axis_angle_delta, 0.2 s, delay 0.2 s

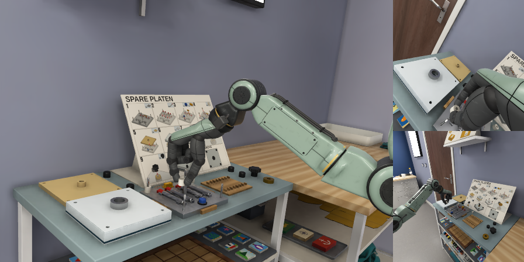R 516 176 101, 5 3 -100, 94 34 6, 3, tips 20 40 148, 21 70 150, 8 55 76, -13 52 68. Base. Camera -92 691 377, 73 -66 -19, -65 -75 9

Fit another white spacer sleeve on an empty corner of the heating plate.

position: -0.8 -0.7 -1.6; rotation: -0.52 0.85 -0.06 0.7; gripper: 0.0; thumb: 0.2 1.4 -0.4; index: 0.3 -1.4 -0.5; middle: 0.0 -0.1 0.0; ring: 0.0 0.0 0.0
